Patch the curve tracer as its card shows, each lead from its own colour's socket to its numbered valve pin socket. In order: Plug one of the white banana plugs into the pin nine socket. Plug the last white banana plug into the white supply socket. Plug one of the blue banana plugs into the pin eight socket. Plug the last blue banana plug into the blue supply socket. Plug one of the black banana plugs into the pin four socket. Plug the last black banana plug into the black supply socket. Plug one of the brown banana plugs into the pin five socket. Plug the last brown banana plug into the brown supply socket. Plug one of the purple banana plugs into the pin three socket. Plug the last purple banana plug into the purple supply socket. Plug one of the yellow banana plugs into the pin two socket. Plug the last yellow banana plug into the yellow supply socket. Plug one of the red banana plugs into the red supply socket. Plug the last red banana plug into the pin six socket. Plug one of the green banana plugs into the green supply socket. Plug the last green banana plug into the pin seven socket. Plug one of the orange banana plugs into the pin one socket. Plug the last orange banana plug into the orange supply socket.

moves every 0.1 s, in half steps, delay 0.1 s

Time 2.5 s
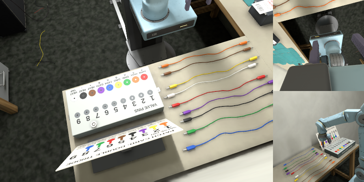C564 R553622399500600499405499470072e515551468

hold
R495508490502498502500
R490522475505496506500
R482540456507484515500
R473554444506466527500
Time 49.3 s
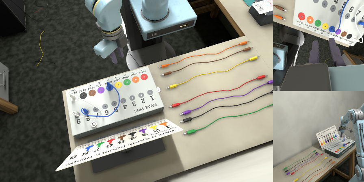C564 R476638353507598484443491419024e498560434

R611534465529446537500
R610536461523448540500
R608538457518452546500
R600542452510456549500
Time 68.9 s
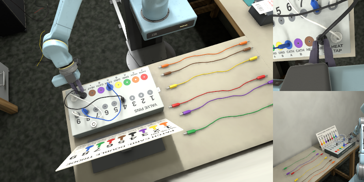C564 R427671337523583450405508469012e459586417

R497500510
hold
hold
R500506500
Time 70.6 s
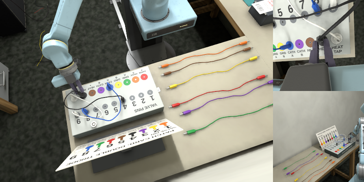C564 R428670336523583450405508469011e459586417

R500514500
R500512500
R500508500
hold
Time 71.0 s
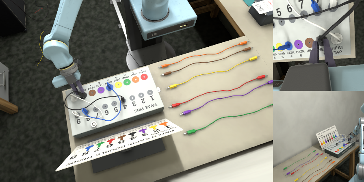C564 R428671336523583449405508469011e459587417

hold
R500500500
R500494502
R499492514
R498494524
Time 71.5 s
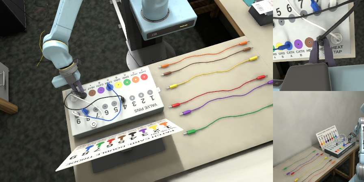C564 R428671336523583450405508469012e459586417

R496498520
hold
hold
hold
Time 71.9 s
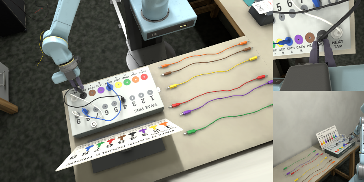C564 R427670340523583450405508469012e459585419

R500508500
R500514500
R500512500
hold
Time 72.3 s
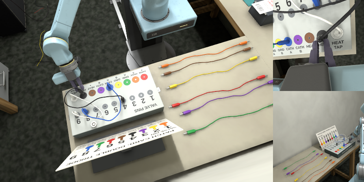C564 R427671340523583450405508469012e458585419

hold
R500502500
R500498498500500502500
R501496494494500505500
R503496490487500509500
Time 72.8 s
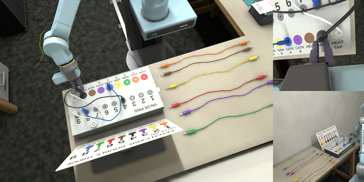C564 R427671339523583449405507469012e458585419

R501500494489502507500
R500500498
hold
hold
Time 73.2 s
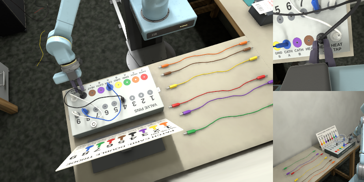C564 R427671338519581444405501470012e458584421

R500506500
R500512500
R500512500
hold
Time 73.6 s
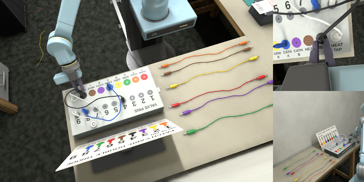C564 R427672338519581444405501470012e457584421

hold
R500508498
R500516498
R500514498
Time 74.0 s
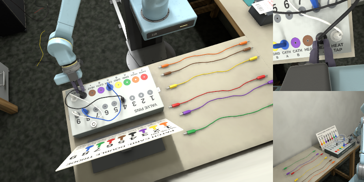C564 R427673338519581444405501470012e457585420

hold
hold
R500502500
R500500500500498500510
R500498500500498500507
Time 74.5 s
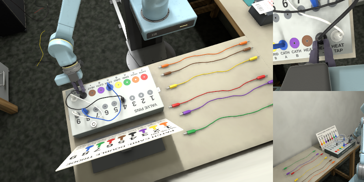C564 R427674338519581444405501469012e456585420

hold
hold
R500500498
R504500496500500502500
R506502495500498504500
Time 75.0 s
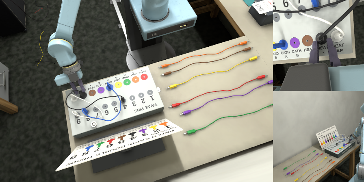C564 R428674338520581444405501469019e456586420

R507502493
R505502490500500500497
R501502494
R496502498
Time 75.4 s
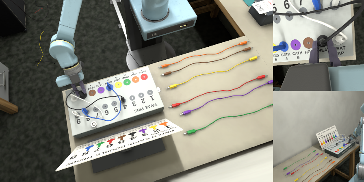C564 R429674337519581444405500468018e457586419

hold
hold
R500500500500500500484
hold
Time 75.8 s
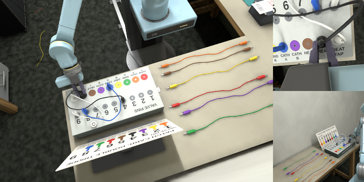C564 R428674336519581444405500468016e457586419

hold
hold
hold
R502504500
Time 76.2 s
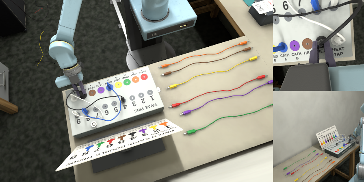C564 R428674336519581444405500468012e457586419

R502508498
R502518496502498498500
R504528494504498498500
R504526494
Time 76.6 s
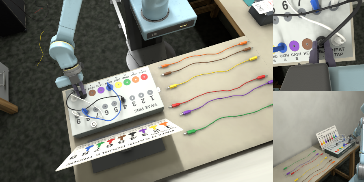C564 R428675336519581444405500468012e456587418

hold
hold
R502508498502500498500
R502500500500500500500
R502496502
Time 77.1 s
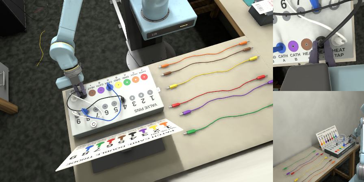C564 R428676336519581444405500468012e456587418

hold
hold
R502496500500500498512
hold
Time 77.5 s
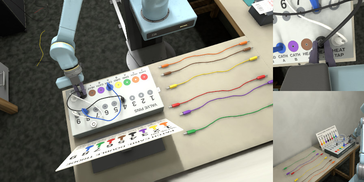C564 R428676336518581444405499468012e456587419

hold
hold
R499490506
R498468518
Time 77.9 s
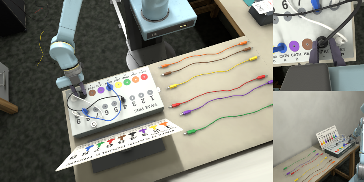C564 R428675336519581444405500468024e456587419

R493436532500500504500
R489406541499500510500
R488386543502498518500
R489376539508496527500
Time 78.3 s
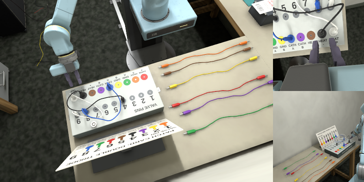C564 R427659343515581444405495468024e461578426

R507376535513492531500
R540390531517488532500
R576420526524484528500
R612456523530478527500
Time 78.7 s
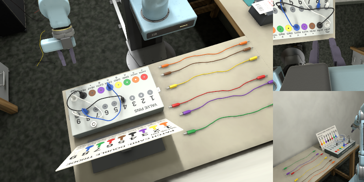C564 R431634351499588453411478460024e478565434

R631488521536474525500
R633504521538474527500
R635516523538472529500
R634524527535470533500
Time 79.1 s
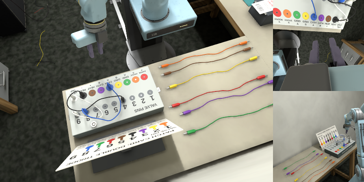C564 R459631356487596476425474439024e496558438

R626534531535468535500
R624540534533466539500
R620544534529462543500
R616548534526458546500
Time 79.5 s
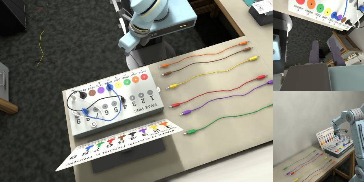C564 R486639363464593493450475417024e509556440

R610556531524456548500
R604566531522452552500
R596576530520450554500
R586584525518448554500
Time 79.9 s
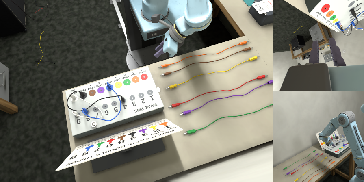C564 R510652370434575490492479402024e523559434

R571592520516452548500
R555602517519462540500
R533596511516476527500
R508572503509490513500
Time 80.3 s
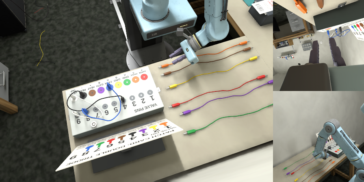C564 R525673374418552474528496404024e545572421

R496544500
R498520498502500500500
R500504500
hold
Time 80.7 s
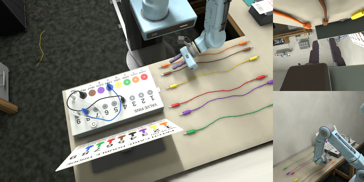C564 R525681374417550474530500405024e551580414

hold
R489510489
R478524478
R476538478
R481542484
